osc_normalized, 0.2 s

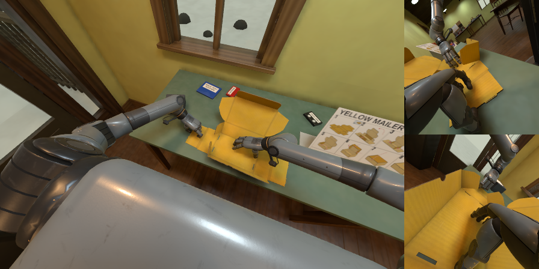R 459 -89 16, 2 3 -100, 15 99 4, 96, tips 17 -14 121, 29 106 123, 6 107 124, -18 107 121. L 467 208 4, -1 -14 -99, 9 99 -14, 27, tips 17 -16 108, 27 -76 109, 6 -44 75, -13 -40 67. Base. Head 21 60. Camera 106 24 696, 47 18 -87, 36 -93 0

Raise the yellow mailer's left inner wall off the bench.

[0.000, 0.000, 0.000, 0.000, 0.000, 0.000, -0.85, 0.000, 0.000, 0.000, 0.000, 0.000, 0.000, 0.000, 0.000, 0.000, 0.000, 0.000, 0.000, -0.001, -0.009, -0.001, 0.000, 0.000, 0.000, 0.43, 0.000, 0.000, 0.000, 0.000, 0.000, 0.000, 0.000, 0.000, 0.000, 0.000, 0.000, 0.000, 0.000, 0.000, 0.000, 0.000, 0.000]
